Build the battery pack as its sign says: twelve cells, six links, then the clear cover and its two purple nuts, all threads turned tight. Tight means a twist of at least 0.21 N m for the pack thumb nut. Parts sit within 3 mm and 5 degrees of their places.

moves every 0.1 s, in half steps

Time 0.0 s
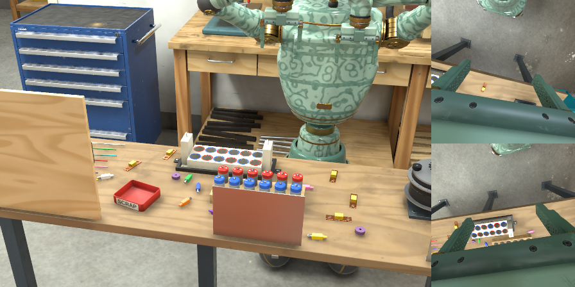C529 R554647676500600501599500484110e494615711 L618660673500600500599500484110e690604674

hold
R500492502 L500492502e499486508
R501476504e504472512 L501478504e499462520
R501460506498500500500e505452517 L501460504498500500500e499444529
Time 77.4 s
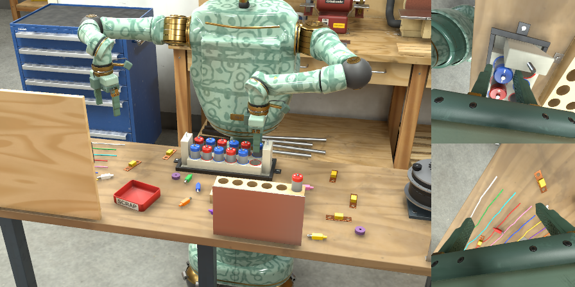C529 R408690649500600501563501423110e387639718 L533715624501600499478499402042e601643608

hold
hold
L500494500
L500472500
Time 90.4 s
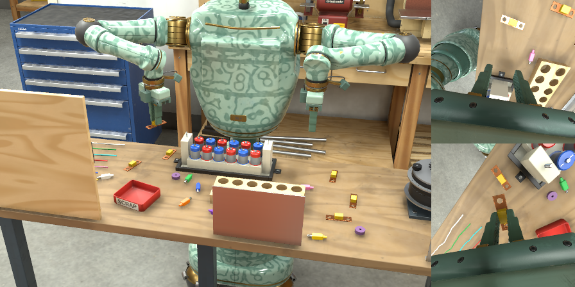C529 R449697638499600501567502426015e392632680 L574690612501600501478501402038e643633634

R630494467500432498500
R628498467500434498500
R615508471502440498500
R595518477500450498500
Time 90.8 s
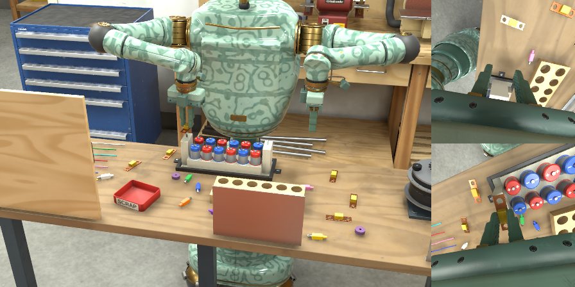C529 R478697630498600501595502470015e409629656 L574690612501600501478501402038e643633634

R559532487499470496500
R523540494
R504528499500498498500
hold
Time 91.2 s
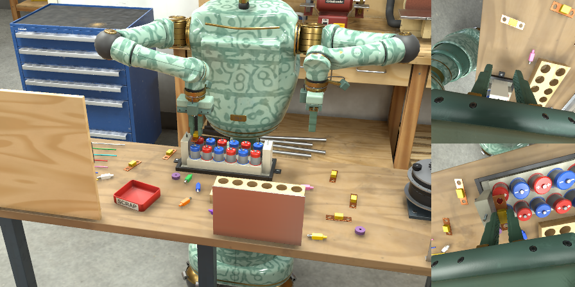C529 R482704629500600501598500478015e415633650 L574690612501600501478501402038e643633634

hold
hold
R500502502
R501508504498500500500
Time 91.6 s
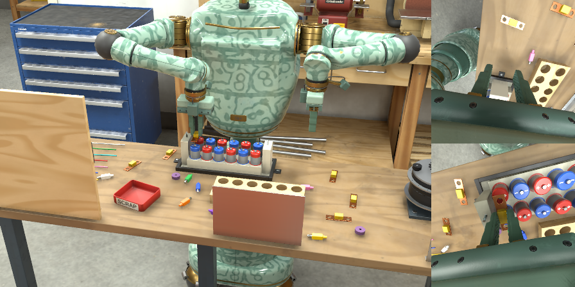C529 R483704629500600501598500478015e415633649 L574690612501600501478501402038e643633634

R503520504
R502528502
R500524500
R498514500
